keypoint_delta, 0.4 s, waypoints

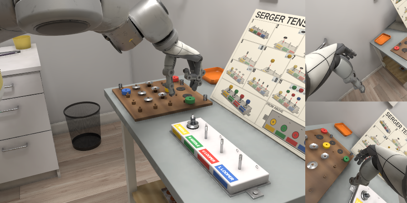R 69 314 785, -1 100 0, 85 1 53, 59, tips 13 14 134, 25 93 135, 7 86 135, -11 43 71. L -96 135 1251, 0 100 0, -97 0 -24, 104, tips 9 10 133, 25 -112 135, 6 -113 135, -11 -113 131. Base. Camera 1222, -2 41 91, 100 4 0

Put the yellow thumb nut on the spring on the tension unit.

R481516600519500514485499488t501508500i500484500m500491500r500500500 L500500501500501499500500499 B500500500
